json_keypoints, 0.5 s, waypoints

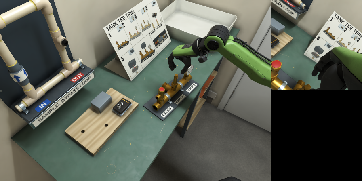R 593 -212 180, 1 -1 -100, 99 -15 1, 28, tips 15 25 124, 24 68 125, 6 68 125, -10 40 66. Base. Camera 446 409 773, 32 -56 -77, -87 -48 -1
{"arm": {"points": [591.6, -210.4, 300.1, 569.3, -208.4, 179.8, 616.5, -215.7, 180.4], "thumb": [14.8, 25.4, 124.2], "index": [23.9, 68.3, 125.0], "middle": [5.8, 68.2, 125.0], "ring": [-9.9, 40.0, 65.7]}, "base": [0.0, 0.0, 0.000]}

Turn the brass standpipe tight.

{"arm": {"points": [600.5, -181.8, 294.0, 567.7, -217.2, 181.1, 618.1, -207.0, 175.1], "thumb": [14.8, 23.4, 124.2], "index": [23.9, 70.3, 125.0], "middle": [6.8, 70.2, 125.0], "ring": [-9.9, 40.0, 65.8]}}
